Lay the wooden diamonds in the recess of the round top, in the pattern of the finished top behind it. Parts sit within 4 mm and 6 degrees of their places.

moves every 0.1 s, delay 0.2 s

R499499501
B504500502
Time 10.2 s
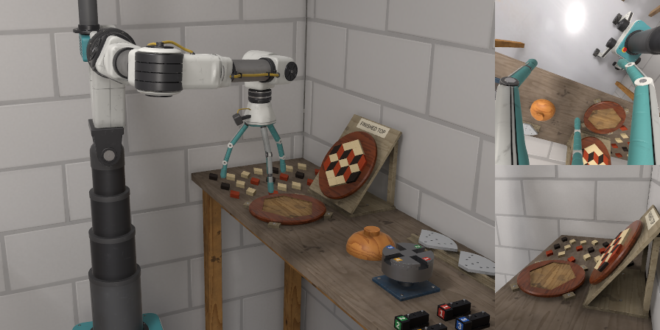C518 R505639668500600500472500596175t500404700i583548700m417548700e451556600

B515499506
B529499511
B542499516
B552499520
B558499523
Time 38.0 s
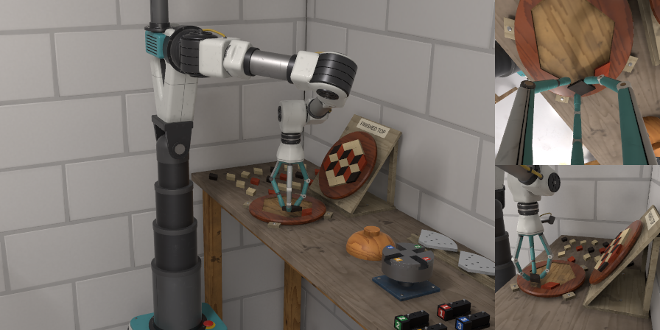C518 R530684734500600500582500442033t500477700i520511700m480511699e549569659

R499511501i494500498m506499499
R499511501500500500500
R499508501m507499499
R499504500
hold
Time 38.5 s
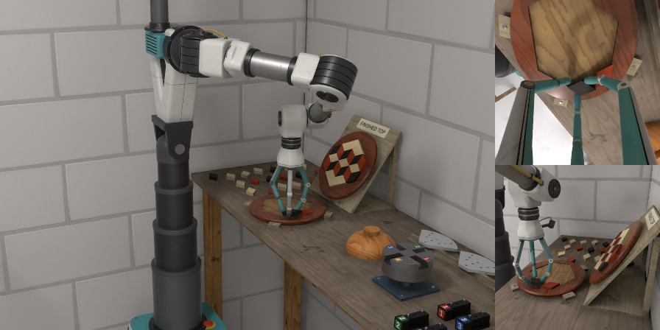C518 R530688734500600500583501444033t500477700i520511699m480511700e549571660

hold
Ri494499499m507499499
Ri494499500
hold
R498500500
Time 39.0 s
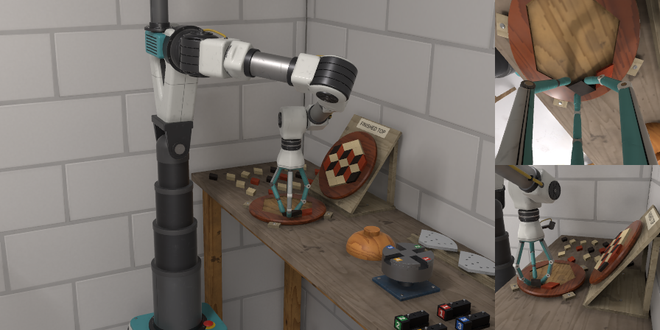C518 R530689734500600500583500444033t500477700i520511699m480511700e549572660

hold
Rt500495500i498502499m502502499
Ri499503499m501503499
Ri499503499m500503499
Ri499502499m499503499
Ri500501499
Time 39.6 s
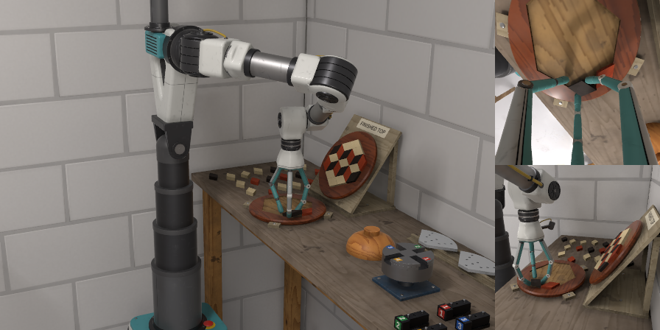C518 R530689734500600500583501444038t500473700i521513699m480513699e549572660

Rm499501500
R499496501i501501500m499500500
R499491501i502500501m498499501
R499488501m498499501
R499490500i502499501
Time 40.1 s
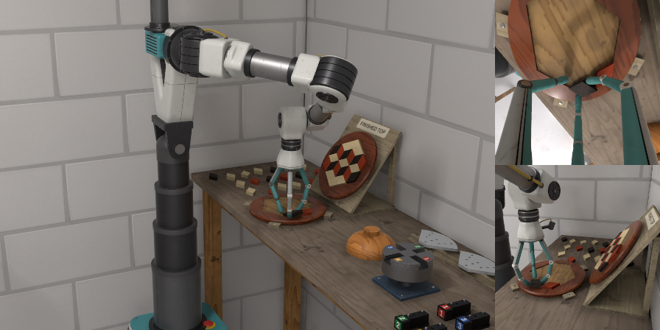C518 R530689734500600500583501444041t500472700i522515699m478515699e549572660

R499493500i501499500
hold
R499498501
hold
hold
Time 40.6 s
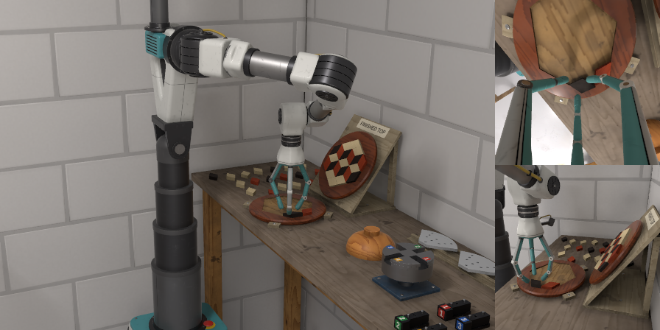C518 R530686734500600500583501444043t500472700i524514699m476514700e549570659

R499496501501499500500
R499492500502497500500
R500490500504493501500
R501491499506490501500
R503493499508486501500
R505494498510483501500
R507495498511482501500
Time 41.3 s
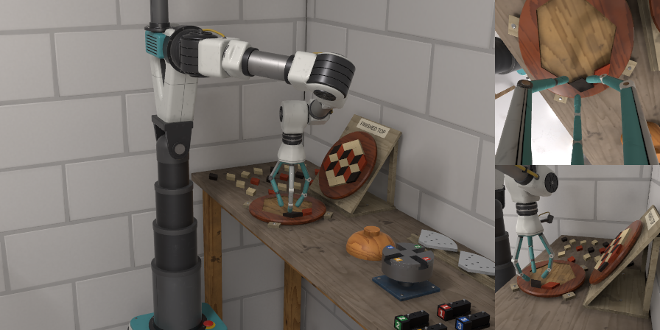C518 R531684734499600504586503449043t500472700i524514699m476514700e546569655

R507496498511481501500
R508496499511482501500e475504471
R507496499510482501500
R506497499509484501500
R505498499508487501500
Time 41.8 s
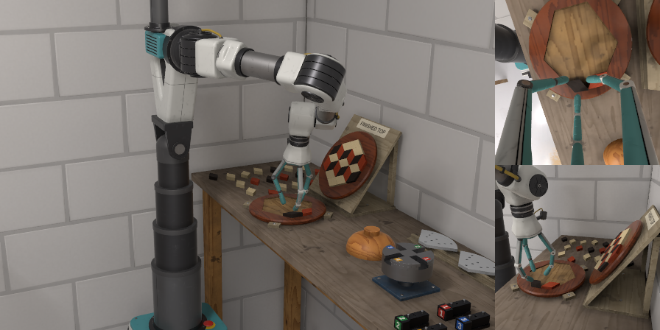C518 R533682734495599516595510470043t500472700i524514699m476514700e538568644

R503501500
R502503501503495500500
R500506502
R499507503
R498506503
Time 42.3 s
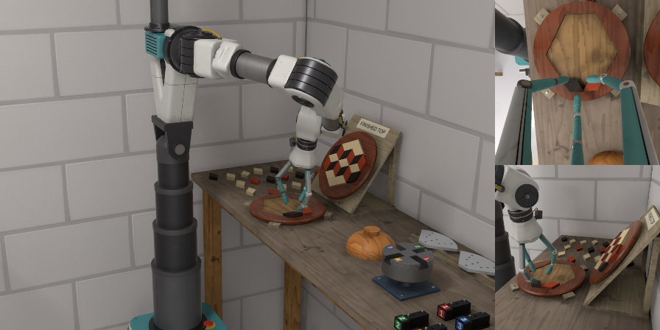C518 R535682734489596525598514489043t500472700i524514699m476514700e534570639

R497504503
R497503503
R497502504
R497502504
R498501504
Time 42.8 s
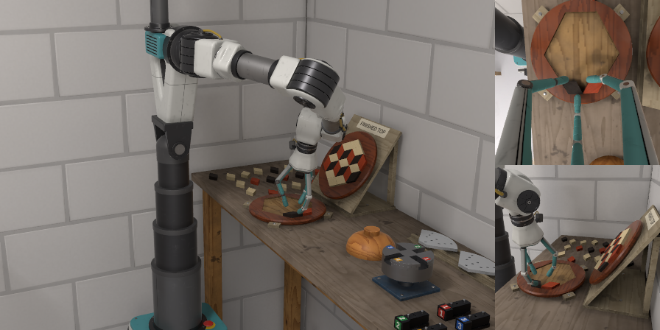C518 R535684735489596526599514490043t500472700i524514699m476514700e535570640

R498497503
R498493502
R498492501
R498493501
hold
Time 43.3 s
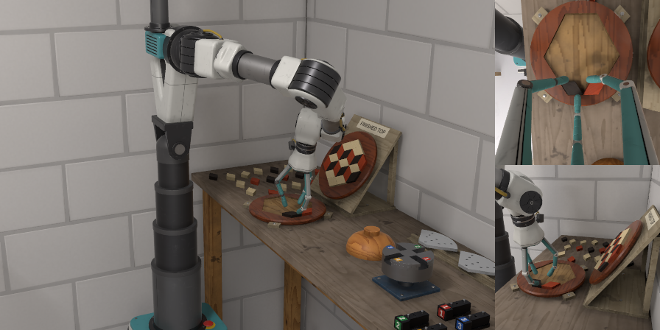C518 R535684736489596526599514491043t500472700i524514699m476514700e536571641

hold
hold
hold
R498499500499502500500
R498499500498505499500
R498499501496509498500
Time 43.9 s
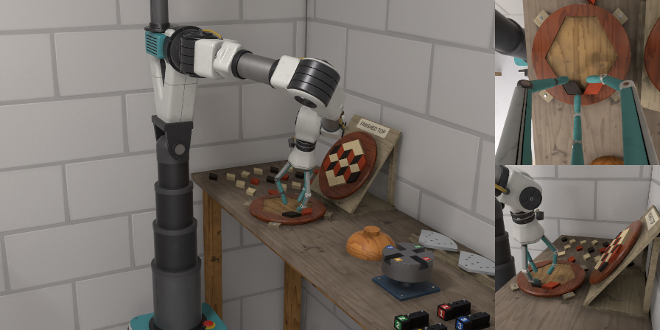C518 R535683736489596526599514490043t500472700i524514699m476514700e535570641

R497498501494513497500
R496498501493516497500
R496499501491519496500
R496499501491520496500e514498517
R497499501490521495500
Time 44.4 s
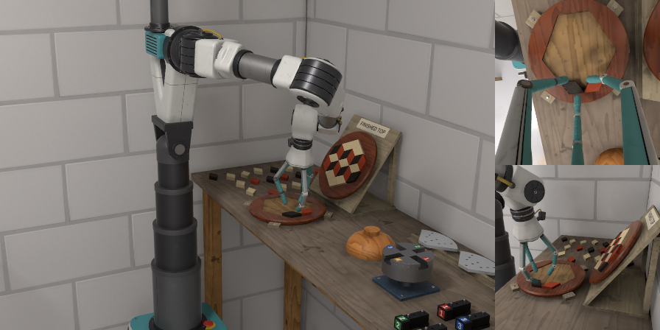C518 R534683736494598521597511477043t500472700i524514699m476514700e537570643

R497498501490522495500
R497498502490522495500
R497498502490522495500
R497499501490522495500
R497499501490521495500
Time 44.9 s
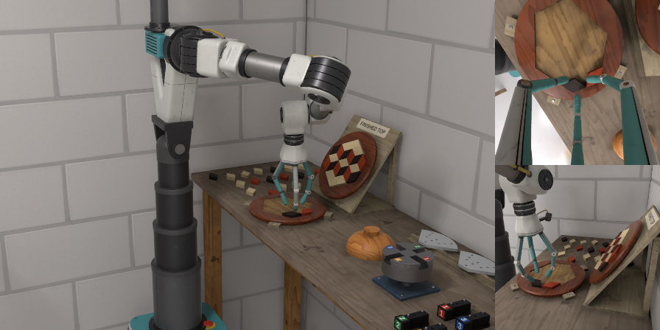C518 R534683735504599510588501452043t500472700i524514699m476514700e544570652

R497499501490521495500
R497499501490521496500
R497499502490522496500
R498500502490521496500
R498500502491520495500
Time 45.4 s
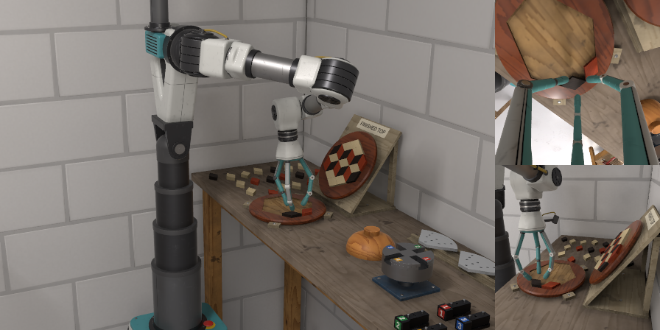C518 R534683734511599492567487427043t500472700i524514699m476514700e551573664

R498500501492517496500
R498500501493514497500e506505519
R498502501495510498500
R499505501
R498509500
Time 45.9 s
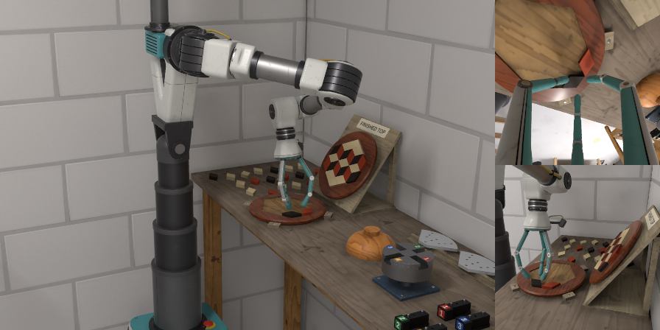C518 R534683734512597477545474415043t500472700i524514699m476514700e555577675

R498512499
R499510498
R500506497
R501502496
R500500496
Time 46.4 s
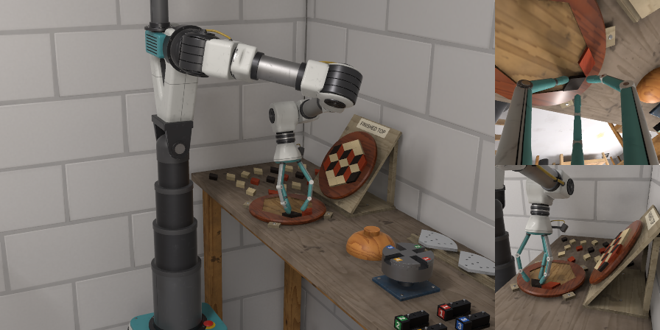C518 R533687733512596474541472413043t500472700i524514699m476514700e556579678

R500499497
hold
hold
hold
R498498502
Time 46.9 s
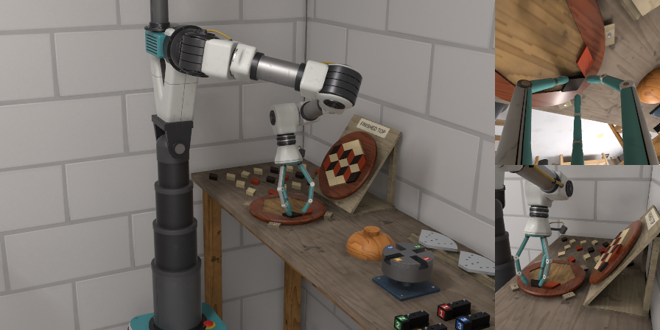C518 R534687732512596474541472413043t500472700i524514699m476514700e555579676

R497496503
R497490504
R498486505
R499485512500501500500
R499487521501503500500
R500491536502504500500
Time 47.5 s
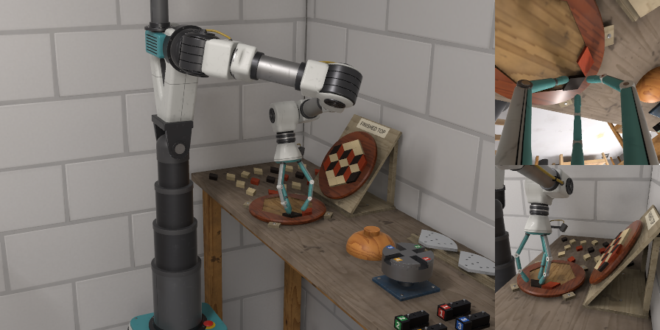C518 R534685733512596475541472413043t500472700i524514699m476514700e556579677

R501494550503505500500e509503537
R501497559504506501500e509504544
R501498565504507501500e507508548
R501499567504507501500e505509548
R501499568505507501500
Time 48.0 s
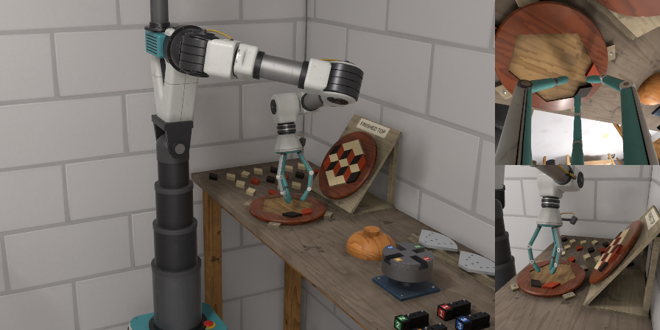C518 R534682747510597477536474410043t500472700i524514699m476514700e558579689

R502499568505507500500
R501499568505507500500
R501499568505507500500
R501499568505508501500
R501499568505508501500
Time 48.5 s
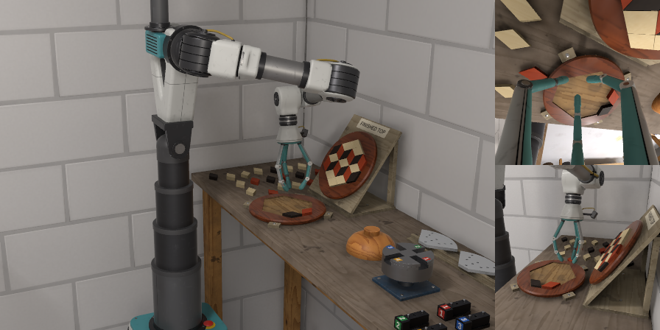C518 R535682772507598481528479406043t500472700i524514699m476514700e559583710

R501499568505507500500
R501499568505507500500
R501499567505507500500
R501498567505507500500
R501498568505507500500
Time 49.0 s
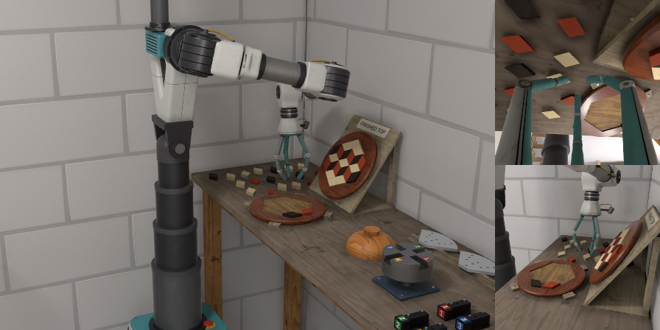C518 R536682802504599486517486403043t500472700i524514699m476514700e556587730

R501499568505507500500
R501499568505507500500
R501499567505507500500
R501499567505507500500
R501499566505507500500
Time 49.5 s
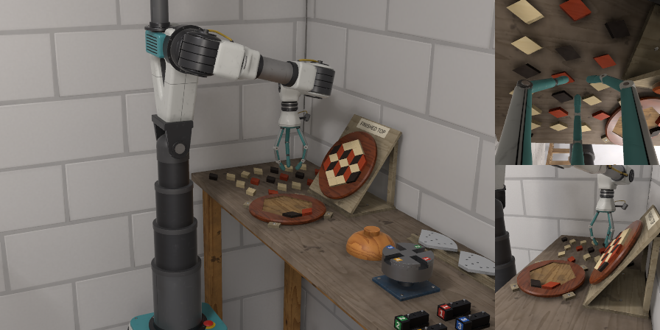C518 R536682830502600492507492401043t500472700i524514699m476514700e547589750

R501500563505507500500
R501501554505506500500
R501503543504505500500
R500505528
R500507516
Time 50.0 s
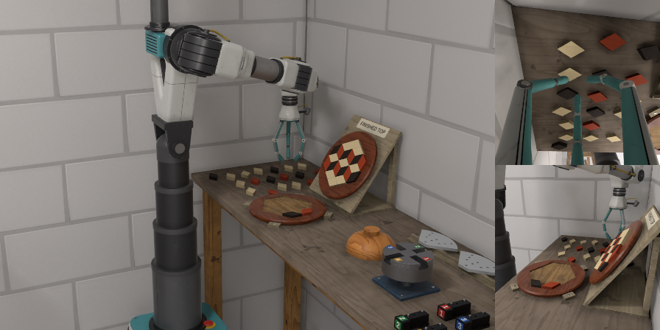C518 R537682856500600497498497400043t500472700i524514699m476514700e531590771

R499506507
R499504502
R499502500
hold
hold
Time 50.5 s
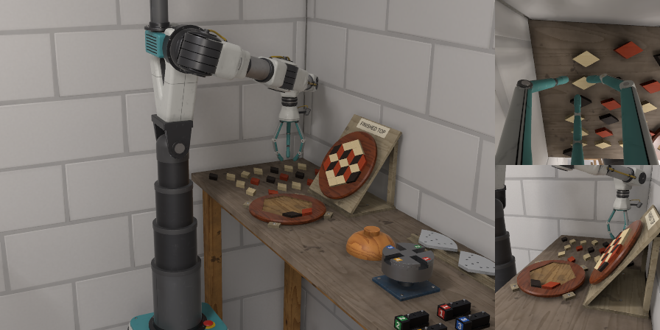C518 R537685864500600500495500400043t500472700i524514699m476514700e523591778

hold
hold
hold
hold
R499498498
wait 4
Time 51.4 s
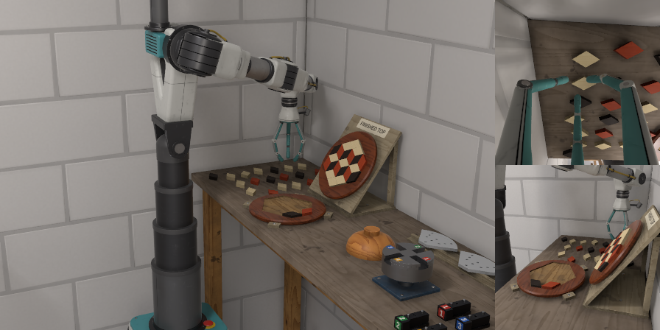C518 R537685864500600500495500400043t500472700i524514699m476514700e523591778

R499506496
R500513494
R500518494
R500517496
R499513498
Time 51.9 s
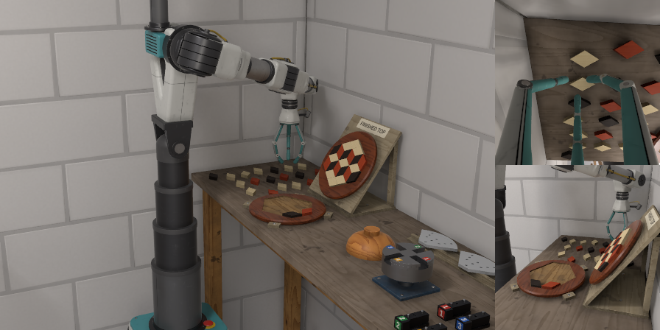C518 R537688863500600500495500400043t500472700i524514699m476514700e524592777

R498509499
R499505499
hold
hold
hold
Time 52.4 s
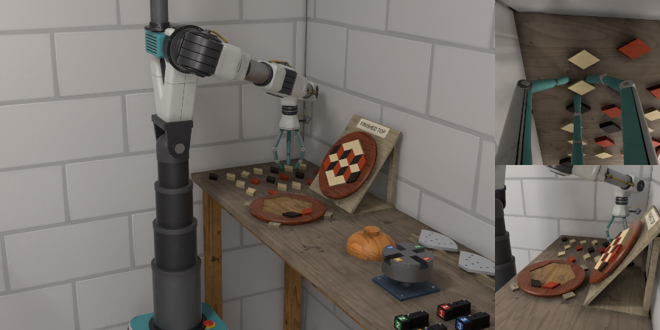C518 R537692862500600500495500400043t500472700i524514699m476514700e522594778

Rt500503500i498499500m503498500
Rt500505500i496498500m504497500
hold
Rt500504499i495497499m505497499
R499498499t500503499i495497499m506497499
R499492499t500500501i498499500m501500500
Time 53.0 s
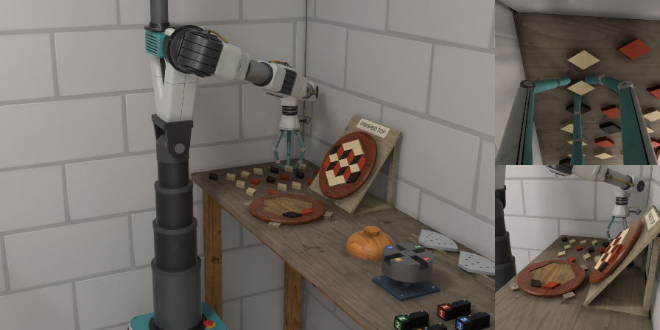C518 R538693862500600500495500400035t500477700i521512699m479511700e522594778

R499485499t500499501m501501500
R498476497
R498471492i497500500
R497474476
R497482458
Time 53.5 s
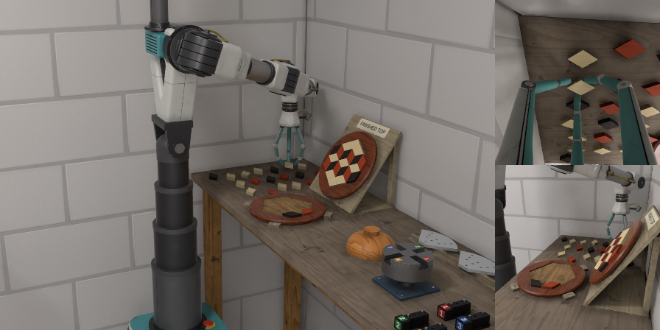C518 R537688862500600500495500400033t500478700i521511700m479511700e524593777

R496490442500501500500i497500499m502501499
R496494434m503501499
R494496431i497500499m503500499
R493497430i497500499
R493498431m504499499
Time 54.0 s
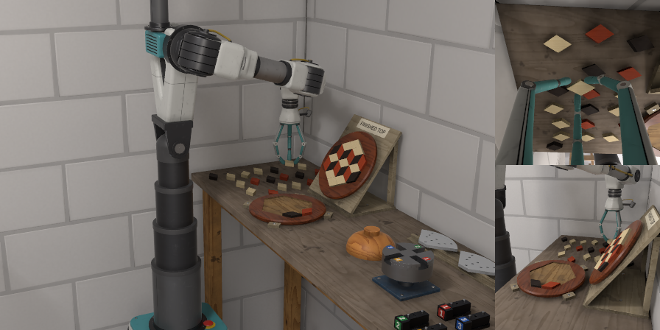C518 R537682844501600501494501400034t500478700i520511700m479512700e541590759

R494498431499501501500
R494498432i496500499
R494498432
R494498432
R494498432m505498500
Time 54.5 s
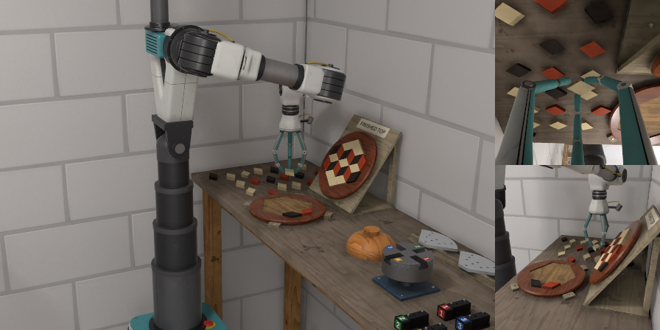C518 R535682816501600501494501400033t500478700i520512699m479512699e554589733

R495499432499501500500
R495498432
R494498433i496499500m505499499
R494498433
R494498432499501501500i495499499m505499498
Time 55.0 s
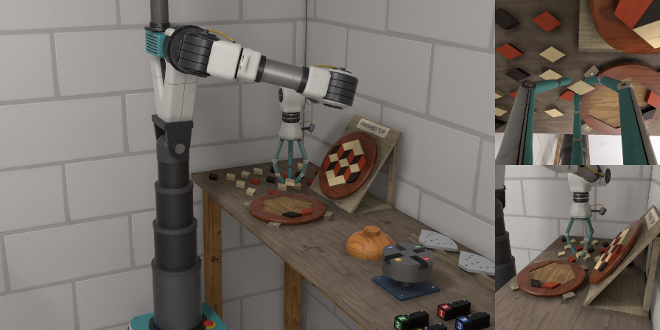C518 R534682788501600501493501400033t500478700i520512699m480511700e558587708

R494498433e490488433
R495498434i495498499
R495498438
R495500446i494499499
R495501456m505500499
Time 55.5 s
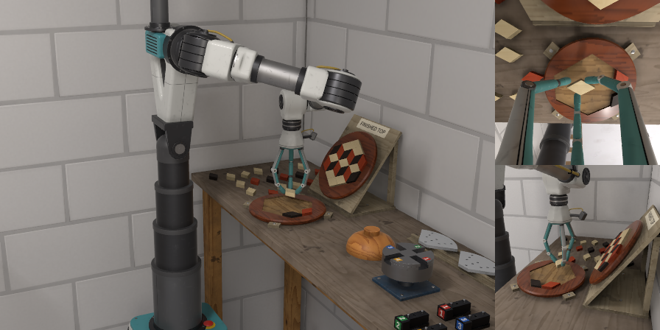C518 R533681763500600501492501400033t500478700i520512700m480511699e556584681

R496504471499501500500
R497506484i494499498
R498506493
R499504498
hold
